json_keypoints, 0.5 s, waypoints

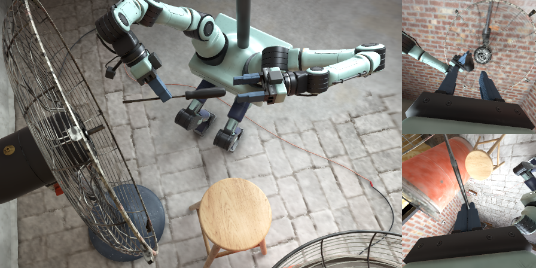R 399 -6 983, 10 68 -73, -64 -51 -57, 5. L 272 162 978, 62 -78 0, 78 62 8, 50. Camera 762 321 1775, -36 -21 -91, -51 86 1
{"right": {"points": [386.4, -87.1, 1070.5, 407.0, 0.8, 990.4, 390.8, -12.1, 976.0]}, "left": {"points": [197.0, 255.4, 978.7, 299.2, 183.4, 981.3, 244.3, 139.7, 975.5]}}

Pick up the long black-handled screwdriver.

{"right": {"points": [386.7, -87.5, 1070.5, 405.7, -0.5, 989.4, 392.6, -10.8, 977.9]}, "left": {"points": [216.3, 234.2, 975.5, 317.9, 161.3, 979.3, 262.6, 118.0, 973.2]}}
